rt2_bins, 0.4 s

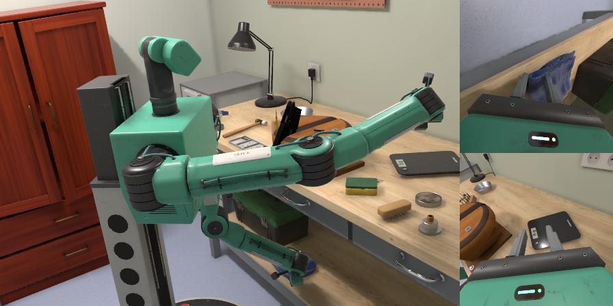R 762 207 1034, 4 86 -50, 100 -5 0, 40. L 325 428 273, -21 61 -77, -25 72 64, 35. Camera 521 -1220 1536, -22 90 -38, 98 19 -11

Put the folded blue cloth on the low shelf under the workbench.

0 128 128 128 128 128 128 162 128 127 126 127 127 128 178
